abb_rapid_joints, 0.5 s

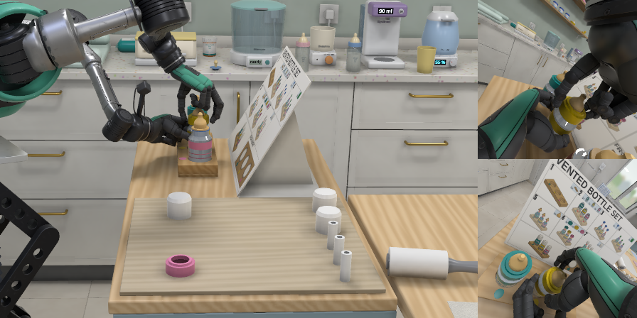R joints 115 27 -119 102 71 -83 118, 519 -117 114, 0 0 -100, 74 -67 0, 58, tips 15 10 124, 24 83 125, 7 83 125, -10 41 64, -21 38 58. L joints 88 -4 -122 91 -164 95 21, 515 -113 65, 80 -48 -36, -52 -86 -1, 49, tips 14 -12 125, 24 -77 125, 6 -77 125, -10 -43 56, -22 -41 51. Torso joints 315. Base. Camera -542 -1703 642, 57 76 -32, 80 -59 2
T_ROB_R: MoveAbsJ [114.9,26.9,-119.3,102.0,70.9,-83.4,118.0], vmax, fine, tool0;
T_ROB_R: g_MoveTo 57.6;
T_ROB_R: Set_thumb [14.8,10.2,124.4];
T_ROB_R: Set_index [23.9,83.1,125.5];
T_ROB_R: Set_middle [6.6,82.6,125.1];
T_ROB_R: Set_ring [-10.0,40.8,64.4];
T_ROB_R: Set_little [-21.1,37.9,57.6];
T_ROB_L: MoveAbsJ [88.3,-4.5,-122.0,90.9,-163.7,94.8,21.4], vmax, fine, tool0;
T_ROB_L: g_MoveTo 49.4;
T_ROB_L: Set_thumb [14.0,-12.5,124.5];
T_ROB_L: Set_index [23.8,-76.7,125.1];
T_ROB_L: Set_middle [6.3,-77.0,125.2];
T_ROB_L: Set_ring [-10.0,-43.3,55.7];
T_ROB_L: Set_little [-21.8,-41.4,51.0];
Set_torso [314.6];
Set_base [0.0,0.0,0.0];

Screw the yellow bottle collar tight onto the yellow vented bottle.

T_ROB_R: MoveAbsJ [118.7,45.1,-124.0,110.6,68.6,-45.1,58.7], vmax, fine, tool0;
T_ROB_R: g_MoveTo 56.9;
T_ROB_R: Set_thumb [14.8,11.1,124.4];
T_ROB_R: Set_index [23.9,82.6,125.5];
T_ROB_R: Set_middle [6.6,82.4,125.1];
T_ROB_R: Set_ring [-10.0,39.8,66.4];
T_ROB_R: Set_little [-21.1,38.9,58.6];
T_ROB_L: MoveAbsJ [88.4,-4.3,-122.0,91.1,-163.6,94.9,21.3], vmax, fine, tool0;
T_ROB_L: g_MoveTo 34.8;
T_ROB_L: Set_thumb [16.5,-40.5,119.5];
T_ROB_L: Set_index [22.1,-63.2,123.3];
T_ROB_L: Set_middle [5.9,-64.2,121.8];
T_ROB_L: Set_ring [-10.3,-42.8,55.8];
T_ROB_L: Set_little [-21.1,-40.6,51.8];
Set_base [-0.1,-0.1,0.0];
